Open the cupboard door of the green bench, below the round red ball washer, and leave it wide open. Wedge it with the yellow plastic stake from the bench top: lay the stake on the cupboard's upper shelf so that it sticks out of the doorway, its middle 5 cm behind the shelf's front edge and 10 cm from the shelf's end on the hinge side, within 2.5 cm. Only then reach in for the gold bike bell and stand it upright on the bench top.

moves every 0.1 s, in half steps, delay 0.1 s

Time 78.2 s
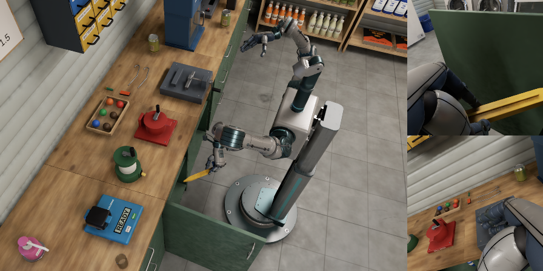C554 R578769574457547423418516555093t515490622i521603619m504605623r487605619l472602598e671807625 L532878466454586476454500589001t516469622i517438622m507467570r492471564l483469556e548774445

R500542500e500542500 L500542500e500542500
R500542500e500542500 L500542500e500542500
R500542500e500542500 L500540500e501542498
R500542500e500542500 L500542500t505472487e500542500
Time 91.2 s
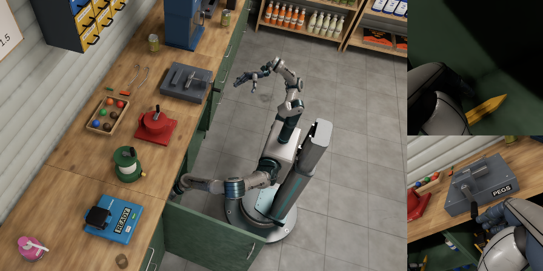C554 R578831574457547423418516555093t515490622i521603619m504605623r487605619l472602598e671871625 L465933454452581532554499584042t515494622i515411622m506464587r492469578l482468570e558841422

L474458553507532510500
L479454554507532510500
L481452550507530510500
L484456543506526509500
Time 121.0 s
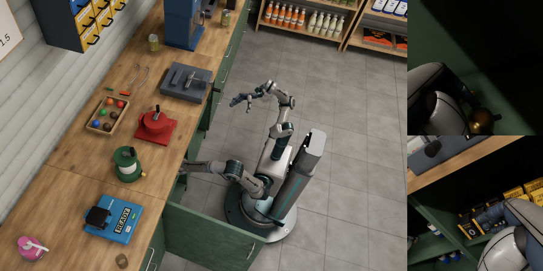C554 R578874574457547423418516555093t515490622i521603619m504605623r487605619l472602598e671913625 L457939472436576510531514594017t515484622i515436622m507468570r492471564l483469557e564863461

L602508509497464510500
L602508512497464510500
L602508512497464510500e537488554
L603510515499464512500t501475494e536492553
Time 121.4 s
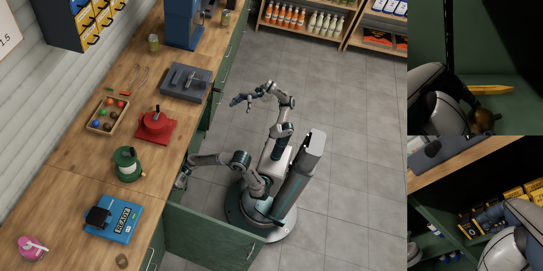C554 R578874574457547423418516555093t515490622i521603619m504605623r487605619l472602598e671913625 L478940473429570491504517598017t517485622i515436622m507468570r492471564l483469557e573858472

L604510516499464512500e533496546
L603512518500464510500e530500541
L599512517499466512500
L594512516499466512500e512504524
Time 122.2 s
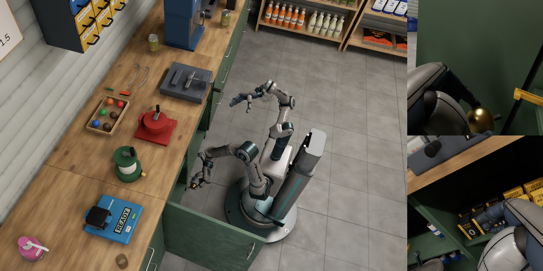C554 R578874574457547423418516555093t515490622i521603619m504605623r487605619l472602598e671913625 L517943477430557456457515589017t516484622i516436622m507468570r492471564l483469557e581857485

Le496502499
hold
hold
hold
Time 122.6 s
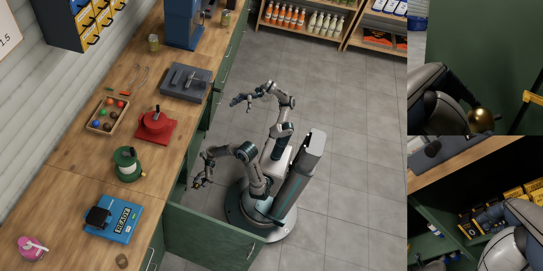C554 R578874574457547423418516555093t515490622i521603619m504605623r487605619l472602598e671913625 L520943478432557454453514587017t516484622i516436622m507468570r492471564l483469557e581857484

R500494500 L500496500
R500488500e500488500 L500488500e499490502
R500482500e500482500 L500482500e498482503
R500476500e500476500 L500476500e498476503
R500470500e500470500 L500470500t500475493e499472502
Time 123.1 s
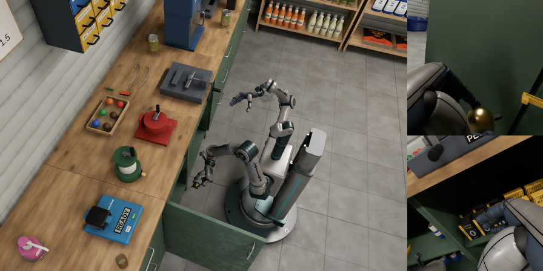C554 R578871574457547423418516555093t515490622i521603619m504605623r487605619l472602598e671911625 L520941478432557454453514587017t516484622i516436622m507468570r492471564l483469557e581855484

R500462500e500462500 L500462500e499464502
R500458500e500458500 L500458500e500460500
R500452500e498454499 L500452500e501458498
R501446498e497450500 L500446500e505454496
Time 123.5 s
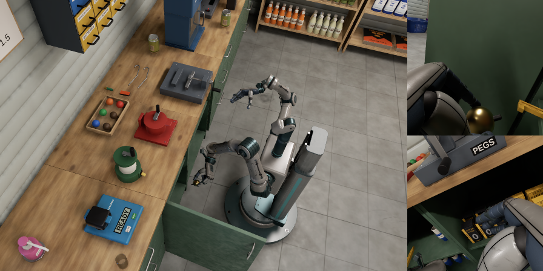C554 R578863574457547423418516555093t515490622i521603619m504605623r487605619l472602598e670903625 L520933478432557454453514587017t514484622i516436622m507468570r492471564l483469557e581847484

R501450498e497452500 L500450500t503476494e504456498
R500458500e500458500 L500458500e499460502
R499460502e500458500 L500458500e499460502
R500458500e500458500 L500458500e499458502
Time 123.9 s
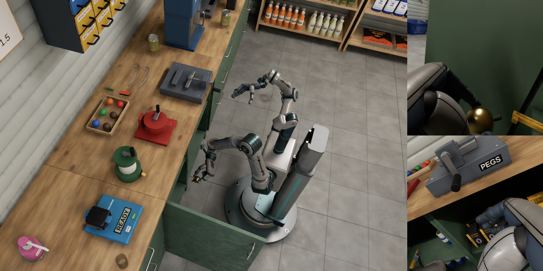C554 R578853574457547423418516555093t515490622i521603619m504605623r487605619l472602598e670893625 L520922478432557454453514587017t514484622i516436622m507468570r492471564l483469557e582838483

R500458500e500458500 L500458500e499458502
R500458500e500458500 L500458500e499458502
R500458500e500458500 L500458500e499458502
R500456500e500456500 L500456500e500458500
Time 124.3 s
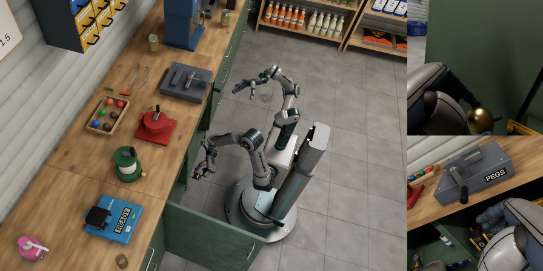C554 R578843574457547423418516555093t515490622i521603619m504605623r487605619l472602598e670884625 L520913478432557454453514587017t514484622i516436622m507468570r492471564l483469557e582828484

R500458500e501458498 L500458500e499458502
R501458498e500458500 L500458500e499458502
R500458500e500458500 L500458500e499458502
R500456500e500456500 L500454500t504475494e500458500
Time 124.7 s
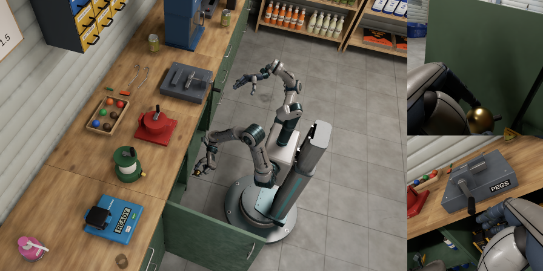C554 R578835574457547423418516555093t515490622i521603619m504605623r487605619l472602598e670874625 L520905478432557454453514587017t514484622i516436622m507468570r492471564l483469557e582819484

R500458500e500458500 L500458500e500458500
R500460500e500460500 L502460501e499460502
R500456500e500456500 L502456501e500458500
R500456500e500456500 L500456500e500458500
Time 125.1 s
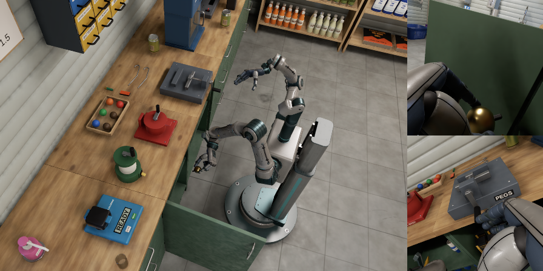C554 R578825574457547423418516555093t515490622i521603619m504605623r487605619l472602598e670865625 L520894478432557454453514587017t516484622i516436622m507468570r492471564l483469557e582810484

R500460500e501460498 L500460500e499460502
R500462500e503460500 L500462500e498460503
R500458500e500458500 L500458500e499458502
R500454500e500456500 L500454500e500458500
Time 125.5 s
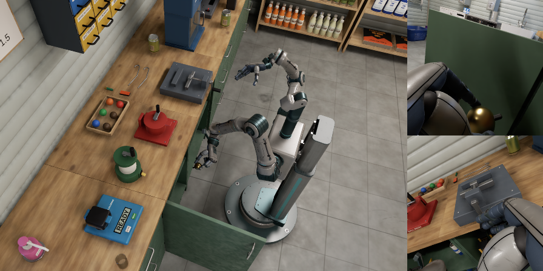C554 R578817574457547423418516555093t515490622i521603619m504605623r487605619l472602598e670856625 L520886478432557454453514587017t516484622i516436622m507468570r492471564l483469557e582800484

R500456500e500456500 L500456500e500458500
R501456498e500458500 L500458500e500458500
R500462500e500462500 L500460500e497460500
R499460502e500460500 L500458500e497458500
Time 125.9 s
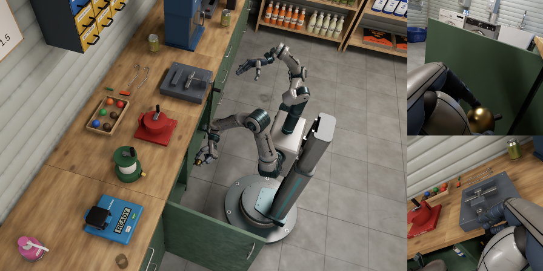C554 R578806574457547423418516555093t515490622i521603619m504605623r487605619l472602598e670847625 L520876478432557454453514587017t516484622i516436622m507468570r492471564l483469557e582791484

R500456500e500456500 L500456500e500456500
R500456500e500456500 L500456500e500458500
R500458500e500458500 L500458500e499460502
R500458500e500458500 L500458500e499460502
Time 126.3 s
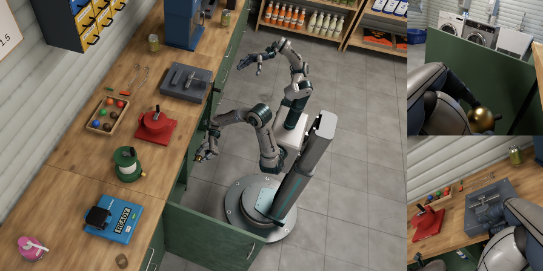C554 R578797574457547423418516555093t515490622i521603619m504605623r487605619l472602598e670837625 L520867478432557454453514587017t516484622i516436622m507468570r492471564l483469557e582782484

R500458500e500458500 L500456500e499458502
R500458500e500458500 L500458500e499458502
R500458500e501458498 L500458500e499458502
R500454500e500456500 L500456500e500456500
